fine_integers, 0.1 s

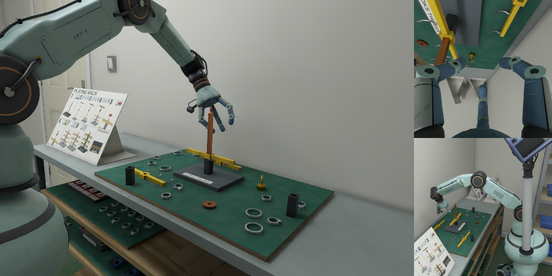R 611 -34 179, 3 -57 -82, 92 -30 24, 62, tips 0 -39 147, 34 20 146, -33 19 146. Base. Camera -156 -604 356, 75 62 -23, 64 -76 4
61074,-3414,17872,21490,14488,-4128,6184,0,-3911,14651,3373,1953,14645,-3345,1940,14625,0,0,0

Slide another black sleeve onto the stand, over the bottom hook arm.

62361,-9441,17111,22664,10765,-2961,6223,0,-3942,14655,3352,1904,14652,-3308,1961,14646,0,0,0
